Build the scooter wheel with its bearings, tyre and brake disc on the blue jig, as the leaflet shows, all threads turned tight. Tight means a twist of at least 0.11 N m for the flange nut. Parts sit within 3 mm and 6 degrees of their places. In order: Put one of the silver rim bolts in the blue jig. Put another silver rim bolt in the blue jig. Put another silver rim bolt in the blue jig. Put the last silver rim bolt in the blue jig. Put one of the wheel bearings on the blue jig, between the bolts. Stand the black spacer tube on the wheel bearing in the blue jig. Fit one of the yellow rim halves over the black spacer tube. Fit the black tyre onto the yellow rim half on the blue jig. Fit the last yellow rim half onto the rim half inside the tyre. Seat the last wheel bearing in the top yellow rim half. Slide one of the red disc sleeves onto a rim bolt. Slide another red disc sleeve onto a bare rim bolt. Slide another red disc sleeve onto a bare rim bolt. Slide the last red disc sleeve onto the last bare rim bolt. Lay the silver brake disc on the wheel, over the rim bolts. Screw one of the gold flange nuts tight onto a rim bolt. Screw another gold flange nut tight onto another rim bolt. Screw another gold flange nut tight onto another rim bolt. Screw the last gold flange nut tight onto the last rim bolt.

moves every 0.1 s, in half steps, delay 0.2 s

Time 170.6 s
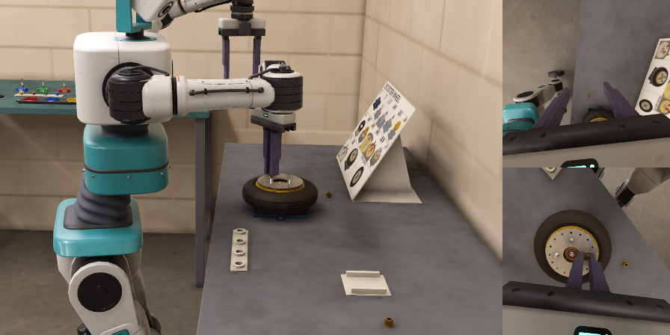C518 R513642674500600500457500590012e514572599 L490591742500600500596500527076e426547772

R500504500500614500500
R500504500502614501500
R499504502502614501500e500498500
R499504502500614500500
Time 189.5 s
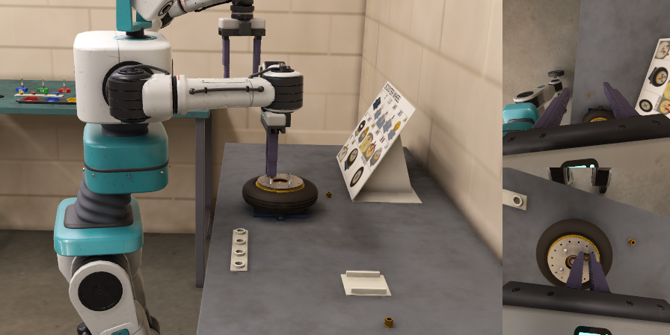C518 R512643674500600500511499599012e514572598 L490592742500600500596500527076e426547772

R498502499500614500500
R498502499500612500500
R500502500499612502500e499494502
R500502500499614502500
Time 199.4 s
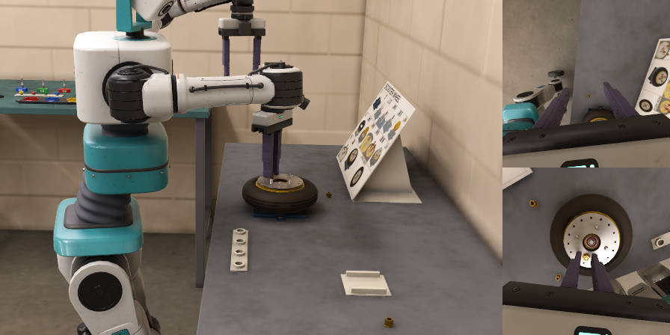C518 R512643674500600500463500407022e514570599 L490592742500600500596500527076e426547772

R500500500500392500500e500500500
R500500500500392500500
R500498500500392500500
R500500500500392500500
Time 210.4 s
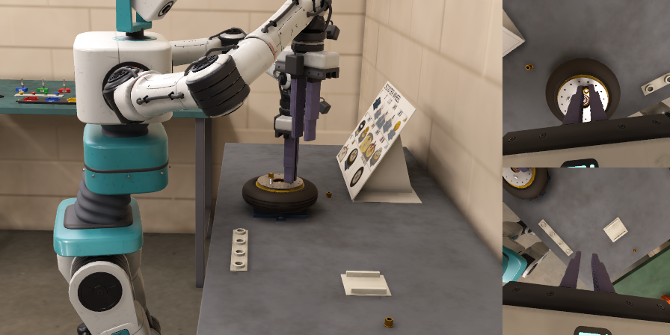C518 R524592578500600500566500425024e484555523 L524643662500600500455500411018e486565725

hold
hold
hold
L500500500500450500500
L500500500500402500500e498486499
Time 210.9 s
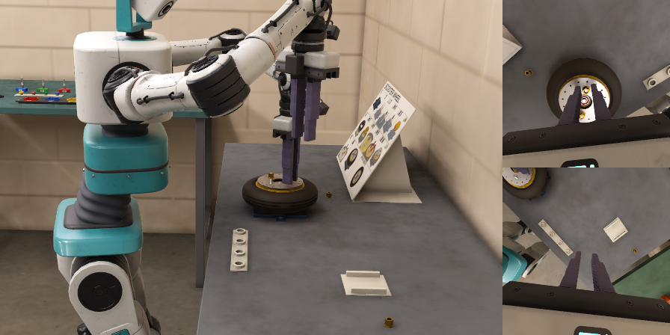C518 R525592578500600500566500425024e484555523 L524643662500600500453500412022e486565725

L500500500500388500500
L500498500500388500500
L500498500500386500500
L500500500500386500500
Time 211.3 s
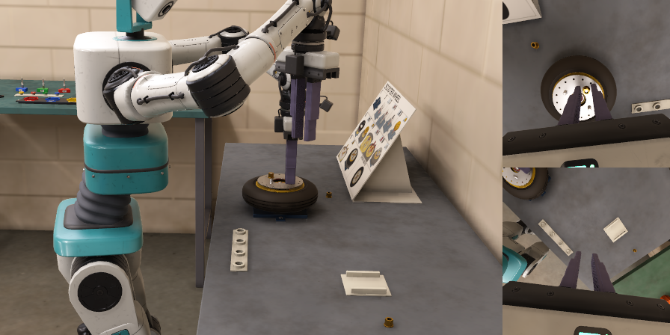C518 R524592578500600500566500425024e484555523 L524643662500600500521500402022e486563725

L500500500500388500500
L500500500500388500500
L500500500500386500500e497486501
L498500499500386500500
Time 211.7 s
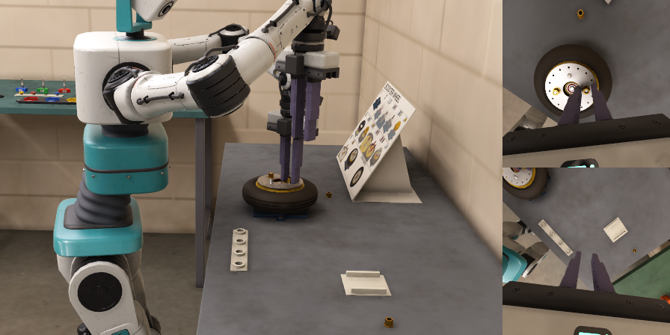C518 R525592578500600500566500425024e484555523 L524643662500600500588500453022e485562724

L498500499500388500500
L500500500501388498500
L500498500501386498500e497484498
L500498500500386500500
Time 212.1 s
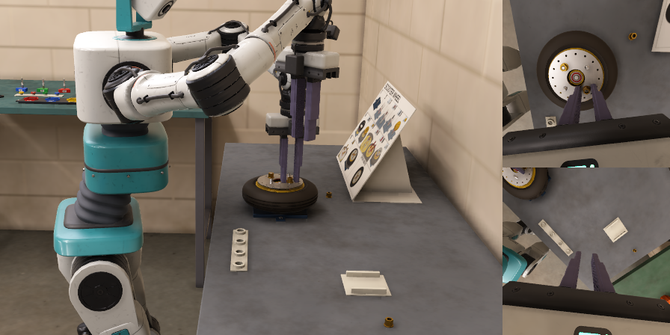C518 R525592578500600500566500425024e484555523 L524643662500600500593500537022e485559723

L502498501498388499500e498478492
L500500500500388500500
L500500500500386500500
L500500500500386500500
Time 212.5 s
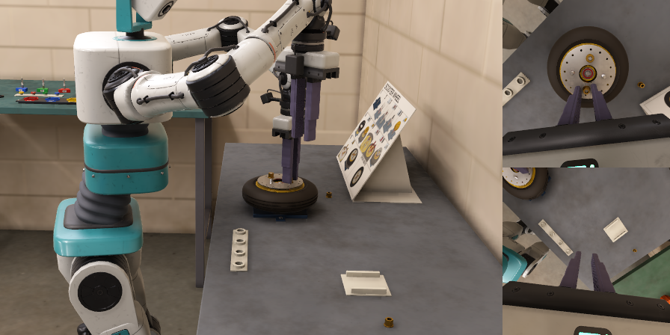C518 R525592578500600500566500425024e484555523 L524642662500600500531500595022e485554722

L500500500500388500500
L500500500500388500500
L500500500500386500500
L500498500500386500500
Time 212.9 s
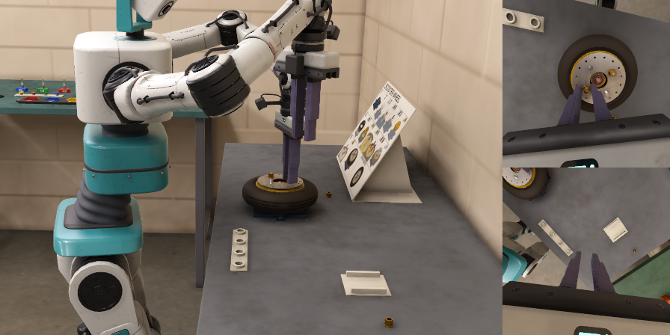C518 R525592578500600500566500425024e484555523 L524643662500600500447500585022e484551721

L500500500500388500500
L500498500502396501478e495474482
L498500499502436501500
L500500500500478500500
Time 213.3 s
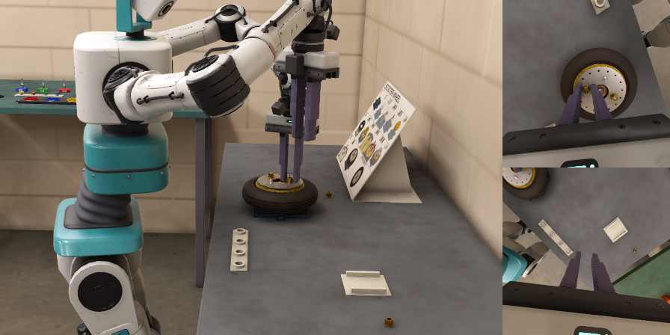C518 R525592578500600500566500425024e484555523 L524642662500600500401500515022e483546718

L500500500
hold
hold
hold
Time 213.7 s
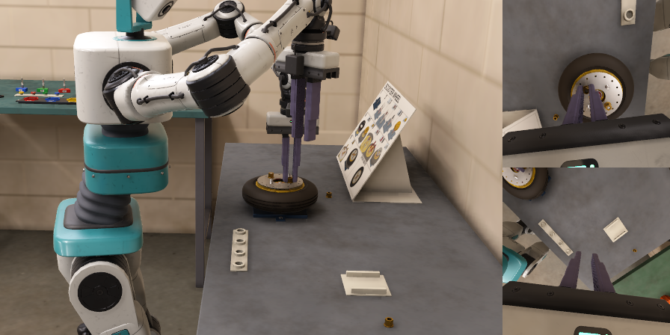C518 R525592578500600500566500425024e484555523 L524642662500600500400500496012e483546717

hold
L500500500500548500500
L500500500500596500500
L500500500500612500500
L500500500498614499500
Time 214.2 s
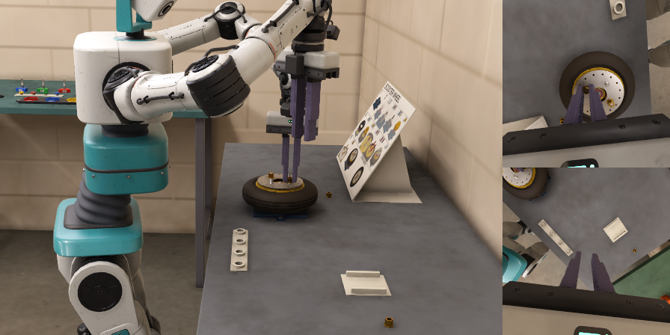C518 R525592578500600500566500425024e484555523 L524642662499600500405499532012e484548718

L500500500498614499500
L500500500500612500500
L500500500500612500500
L500500500500614500500
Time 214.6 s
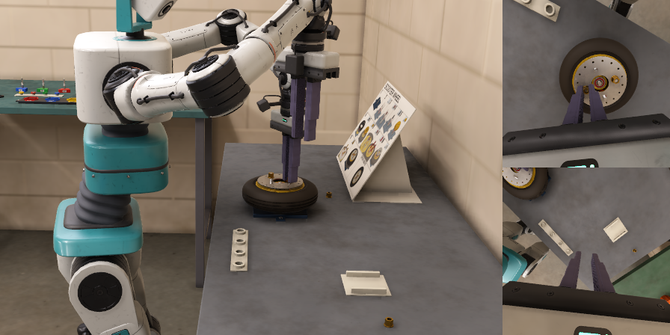C518 R525592578500600500566500425024e484555523 L524642662500600500464500593012e484553721

L500500500500614500500
L500500500499612502500e501512506
L500500500499612502500
L498500499499614502500
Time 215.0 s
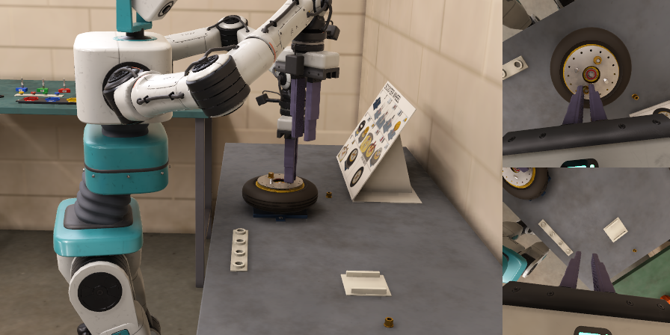C518 R525592578500600500566500425024e484555523 L524642662500600500548499588012e485556723

L498500499500614500500
L498500499500612500500
L498500499499612502500
L498500499499614502500e501508503
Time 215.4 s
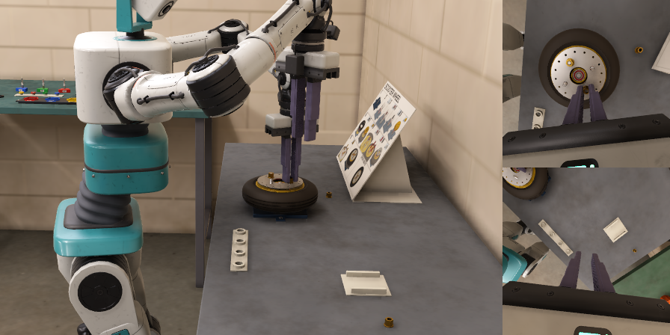C518 R525592578500600500566500425024e484555523 L524642662501600500598499520012e485560724

L498500499499614502500
L498500499502614501500
L498500499502614501500
L500500500499612502500
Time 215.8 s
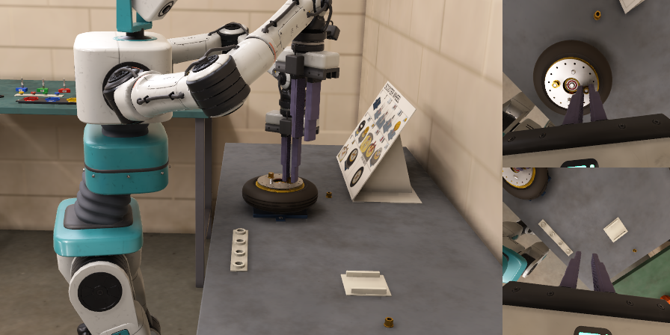C518 R525592578500600500566500425024e484555523 L524642662501600500578499437012e485562725

L500500500499612502500
L498500499500614500500
L498500499500614500500e500502500
L500500500500606500510
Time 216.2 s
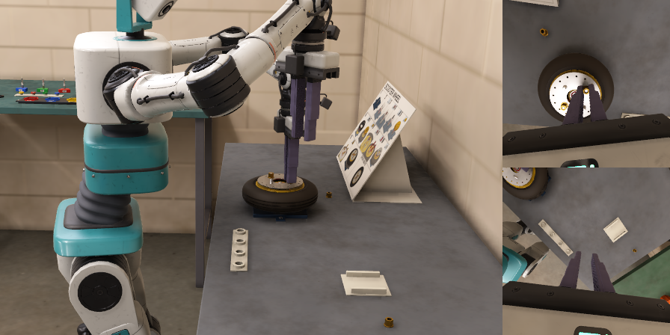C518 R525592578500600500566500425024e484555523 L524643662500600500502500400012e485565725

L500500500502564501500
L500500500502522501500
hold
hold
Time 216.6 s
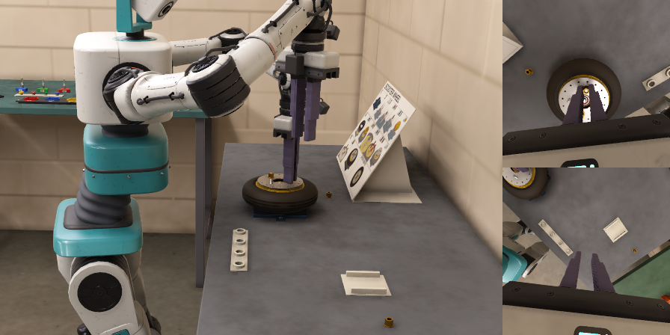C518 R525592578500600500566500425024e484556523 L524643661500600500453500412022e486565725

hold
L500500500498450499500
L500500500498402499500
L499500502500388500500
L499500502502388501500
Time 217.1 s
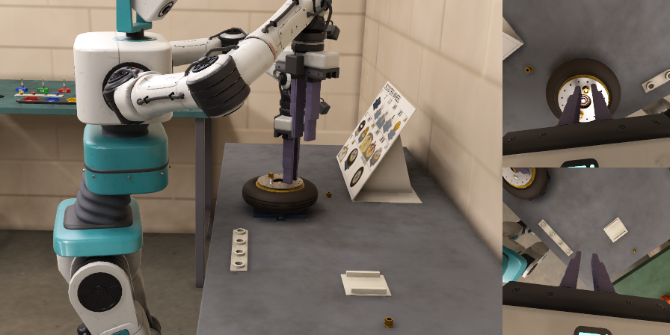C518 R525592578500600500566500425024e484556523 L524643661500600500478500403022e485565725

L500500500500386500500e500488496
L500500500500386500500
L500500500500388500500
L500500500500386500500
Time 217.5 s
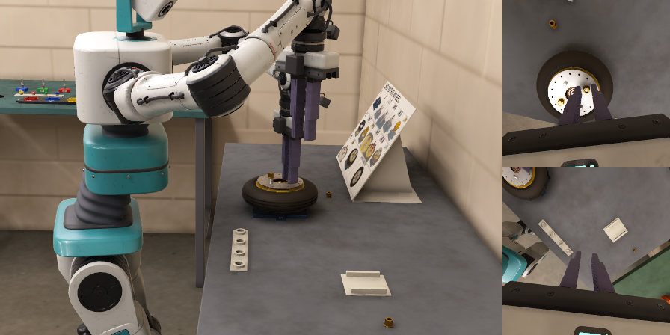C518 R525592578500600500566500425024e484555523 L524643662500600500560500420022e485562725

L500500500500386500500e498488499
L500500500500388500500
L501500498500388500500
L501500498500386500500e498484496
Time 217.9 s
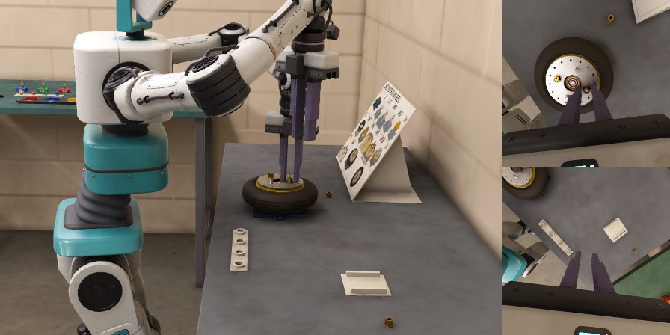C518 R525592578500600500566500425024e484555523 L524643662500600500600500495022e485560724

L500500500501386498500
L499500502501388498500
L500498500498388499500
L500500500500386500500
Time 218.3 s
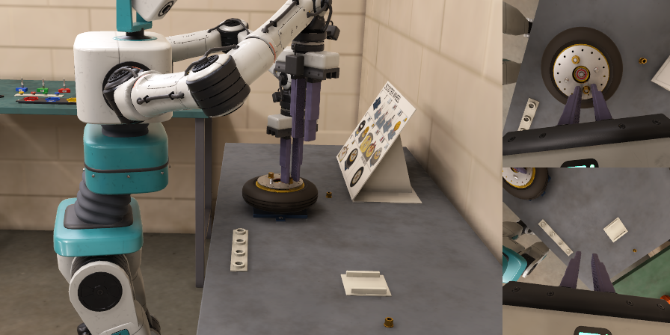C518 R525592578500600500566500425024e484555523 L524643661500600501568500573022e485557723

L500500500500386500500e498482492
L500500500500388500500
L500500500500388500500
L500500500500386500500
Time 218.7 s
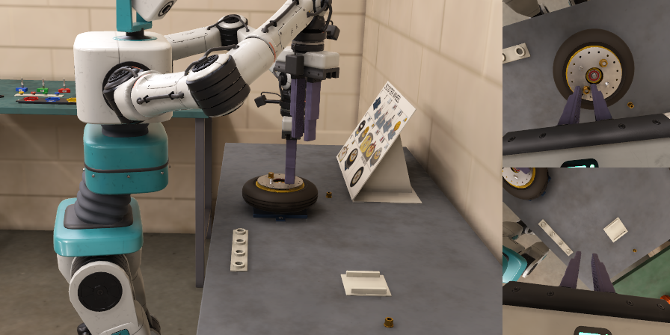C518 R525592578500600500566500425024e484555523 L524643662500600500488500599022e485554722

L500500500500386500500
L500500500500388500500e497478486
L500498500500388500500
L500500500500394500478
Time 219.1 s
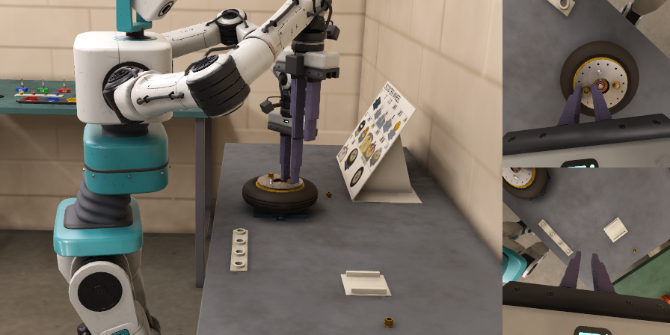C518 R525592578500600500566500425024e484555523 L524643662500600500416500555022e484550720

L500500500500434500500
hold
hold
hold
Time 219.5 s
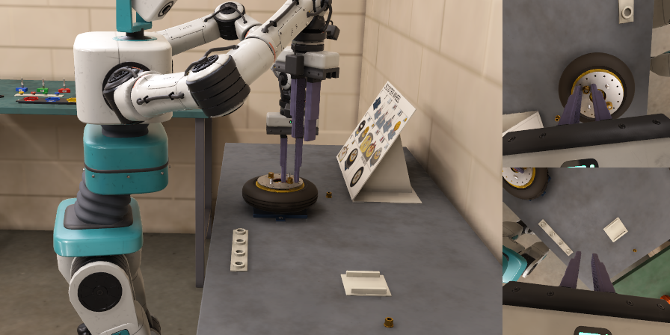C518 R525592578500600500566500425024e484555523 L524643662500600500400500496013e483547718

hold
L500500500500548500500
L500500500500596500500
L500500500500612500500
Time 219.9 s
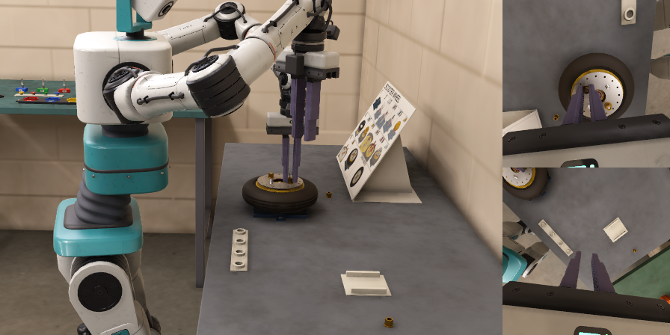C518 R525592578500600500566500425024e484555523 L524643662500600500401500511012e483548719

L500500500500614500500
L500500500500614500500
L500500500500612500500e501510506
L500500500500612500500
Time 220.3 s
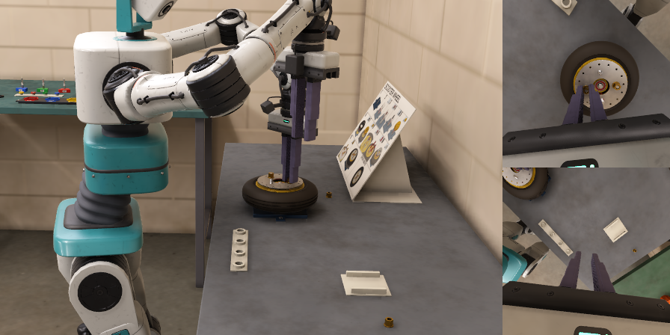C518 R525592578500600500566500425024e484555523 L524643662500600500445500583012e484553721

L498500499500614500500
L500500500500614500500
L500500500500612500500
L500500500500612500500
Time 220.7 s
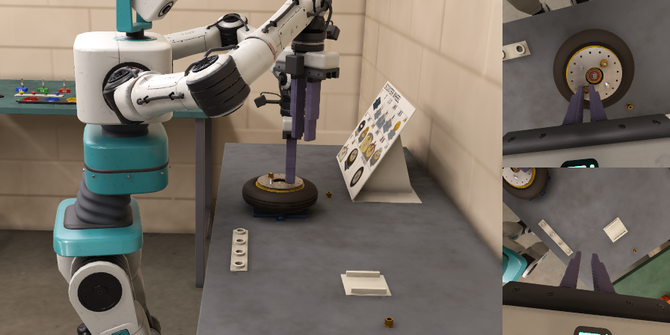C518 R525592578500600500566500425024e484555523 L524643662500600500528500596012e485556722

L500500500499614502500
L500500500499614502500
L498500499500612500500
L498500499500612500500e501508503
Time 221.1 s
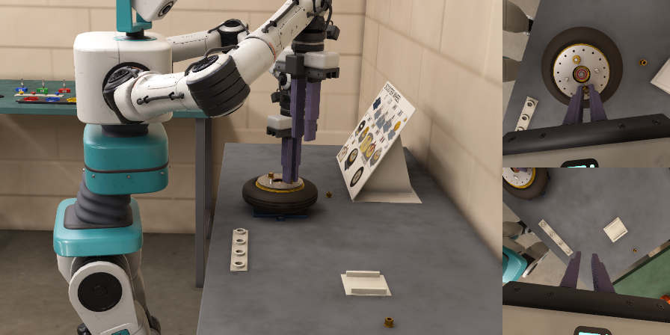C518 R525592578500600500566500425024e484555523 L524643662500600500592500540012e485560724

L500500500500614500500
L500500500500614500500
L500500500500614500500
L500500500502614501500
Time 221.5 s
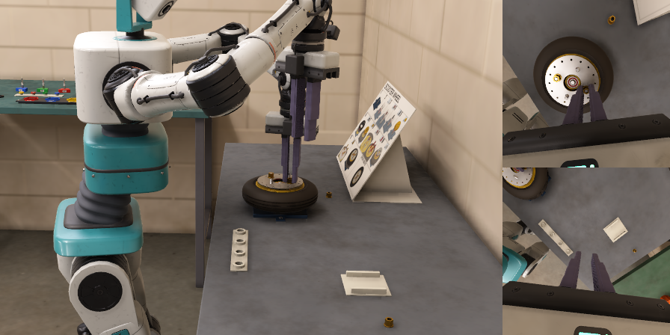C518 R525592578500600500566500425024e484555523 L524643662501600500590499456012e485562725

L500500500502612501500
L500500500500612500500e501502498
L500500500500614500500
L500500500500614500500
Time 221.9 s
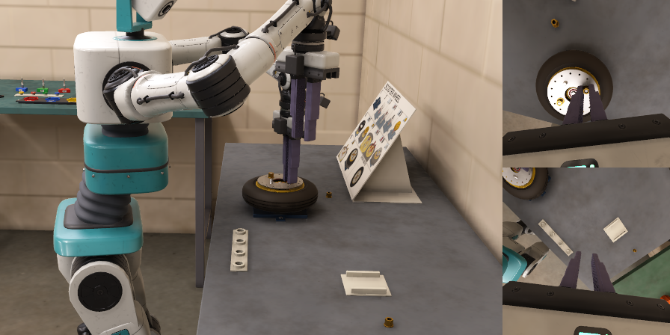C518 R525592578500600500566500425024e484555523 L524643662500600500524500403012e486564725

L500500500500604500510
L500500500500564500500
L500500500500522500500
hold
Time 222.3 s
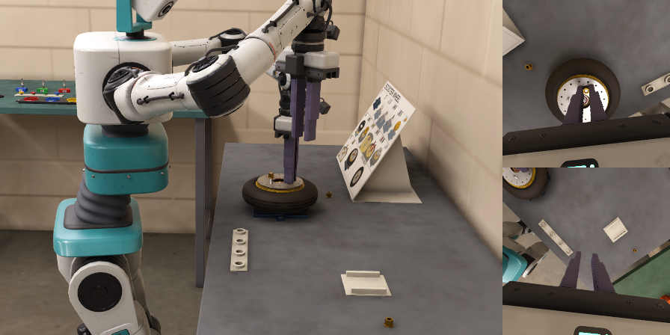C518 R525592578500600500566500425024e484555523 L524643662500600500455500411012e486565725

hold
hold
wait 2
L500500500500452500500
L500500500500404500500
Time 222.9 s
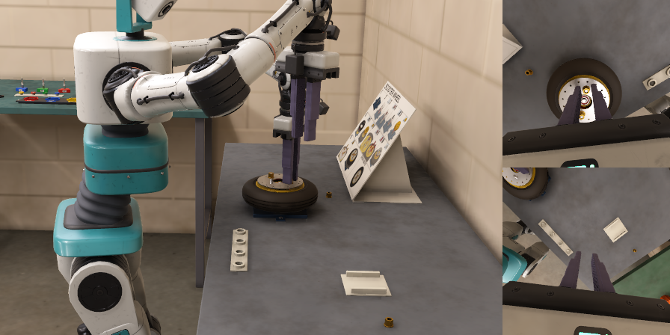C518 R525592578500600500566500425024e484555523 L524643662500600500454500411022e486566725

L498500499500388500500
L498500499500386500500e499486497
L500500500500386500500
L500500500500388500500
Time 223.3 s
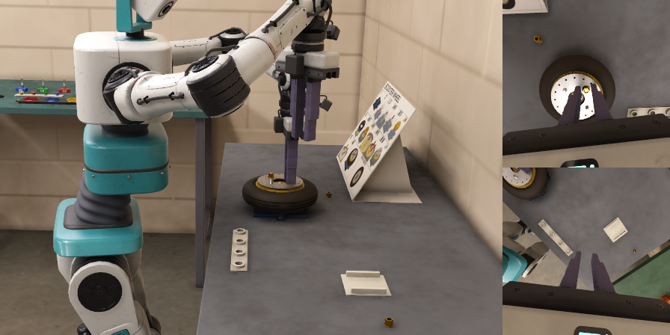C518 R525592578500600500566500425024e484555523 L524643661500600500531500405022e486564725

L500500500500388500500
L500500500500386500500
L500500500500386500500e498488499
L500500500500388500500
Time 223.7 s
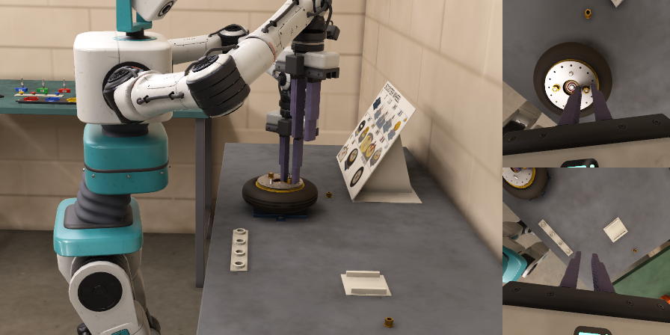C518 R525592578500600500566500425024e484555523 L524643662500600500593500463022e486562724

L500500500498388499500
L500500500498386499500e498482496
L500498500500386500500
L500500500500388500500
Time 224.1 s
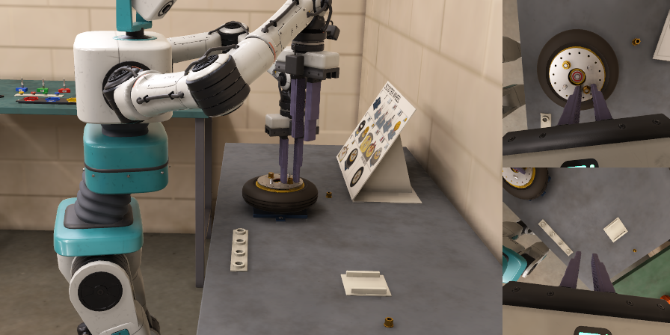C518 R525592578500600500566500425024e484555523 L524643662500600500588500547022e485559724

L502500501500388500500
L500500500500386500500
L500500500500386500500
L500500500500388500500
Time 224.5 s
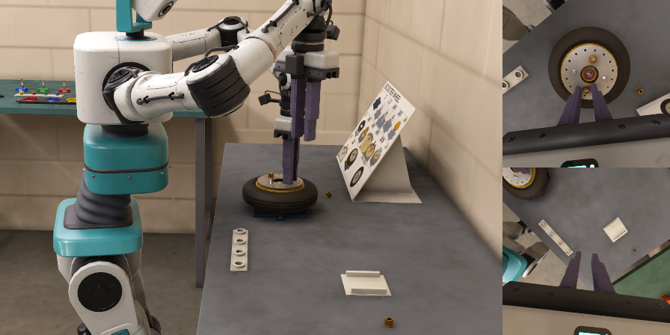C518 R525592578500600500566500425024e484555523 L524643662500600500520500598022e485556722

L500500500500388500500
L500500500500386500500e497478489
L500500500500386500500
L500500500500388500500
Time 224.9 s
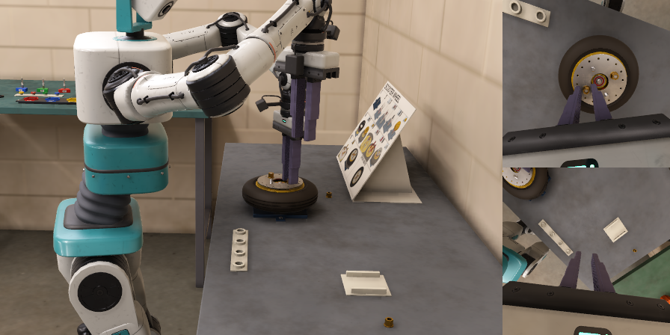C518 R525592578500600500566500425024e484555523 L524643662500600500438500579022e484552721

L500500500500388500500
L498500499500394500478
L500498500502434501500
hold
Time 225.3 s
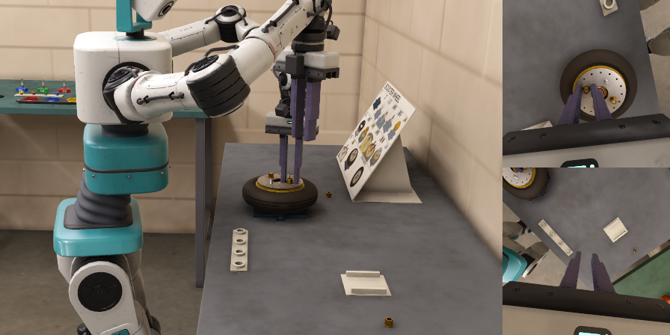C518 R525592578500600500566500425024e484555523 L524643662500600500400500505022e484548719

L502500501500498500500
hold
hold
hold
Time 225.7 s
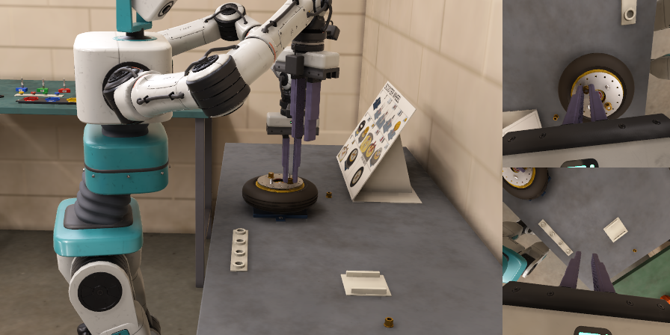C518 R524592578500600500566500425024e484555523 L524643662500600500400500496012e484548718

hold
L500502500500548500500
L500502500500596500500
L500502500500612500500
L500502500500614500500
L500502500500614500500e501514510
